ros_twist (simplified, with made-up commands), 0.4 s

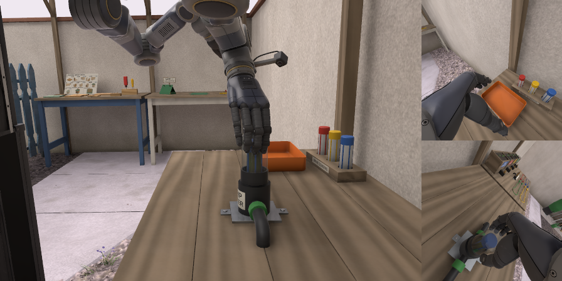R 456 -3 1005, -1 0 -100, 18 -98 0, 58, tips 15 10 125, 21 83 126, 4 84 126, -12 83 122, -28 86 109. L 469 317 1145, 43 -21 -88, -43 -90 1, 96, tips 15 12 123, 21 -106 124, 4 -106 125, -13 -107 122, -28 -104 102. Base. Camera 371 -661 1156, -1 98 -22, 100 0 -2

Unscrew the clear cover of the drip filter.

right_twist: {linear: {x: 0.001, y: -0.001, z: 0.000}, angular: {x: 0.00, y: 0.00, z: 0.01}}
right_gripper: {position: 0.033}
right_thumb: {thumb_x: 0.004, thumb_y: 0.062, thumb_z: -0.011}
right_index: {index_x: -0.002, index_y: -0.032, index_z: -0.005}
right_middle: {middle_x: 0.000, middle_y: -0.018, middle_z: -0.004}
right_ring: {ring_x: 0.000, ring_y: -0.014, ring_z: 0.000}
right_little: {little_x: 0.000, little_y: -0.014, little_z: 0.000}
left_twist: {linear: {x: 0.000, y: 0.000, z: 0.000}, angular: {x: 0.00, y: 0.00, z: 0.00}}
left_gripper: {position: 0.096}
left_thumb: {thumb_x: 0.000, thumb_y: 0.000, thumb_z: 0.000}
left_index: {index_x: 0.000, index_y: 0.000, index_z: 0.000}
left_middle: {middle_x: 0.000, middle_y: 0.000, middle_z: 0.000}
left_ring: {ring_x: 0.000, ring_y: 0.000, ring_z: 0.000}
left_little: {little_x: 0.000, little_y: 0.000, little_z: 0.000}
cmd_vel: {linear: {x: 0.000, y: 0.000}, angular: {z: 0.000}}
